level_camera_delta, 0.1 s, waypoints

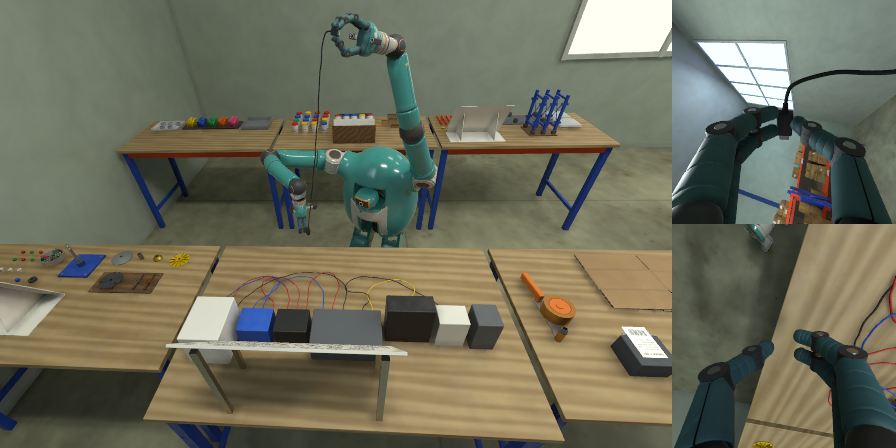R -210 973 1185, -5 100 -1, 30 1 -95, 21, tips 0 -20 145, 12 18 147, -12 19 146. L -1 136 1005, -76 -28 -58, -22 96 -17, 12, tips 0 16 145, 12 -14 146, -12 -13 146. Base. Camera 1966, -3 63 78, 100 4 0

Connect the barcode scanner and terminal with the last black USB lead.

R499501500500500500501t500500500i500500500m500500500 L499499500500500500489t500480491i500516493m500517493 B477467564
